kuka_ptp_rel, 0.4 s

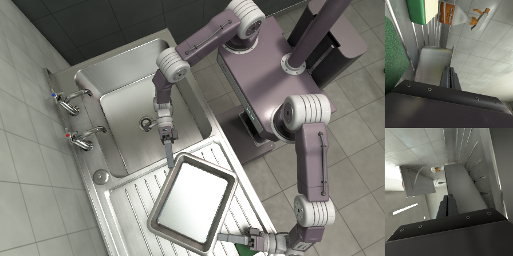R joints -8 92 78 113 86 -80, 491 113 99, 27 96 0, 0 0 -100, 2. L joints 68 97 60 81 94 -67, 438 430 99, 84 -54 0, 0 0 100, 2. Torso joints 811. Camera 473 276 1090, -12 -26 -96, -90 43 0

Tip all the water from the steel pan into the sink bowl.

R: PTP_REL {A1 0.03, A2 -0.79, A3 0.81, A4 -0.02, A5 0.05, A6 -0.03}
R: GRIP(0.2)
L: PTP_REL {A1 -0.06, A2 -1.31, A3 2.05, A4 0.00, A5 -0.14, A6 -0.77}
L: GRIP(0.2)
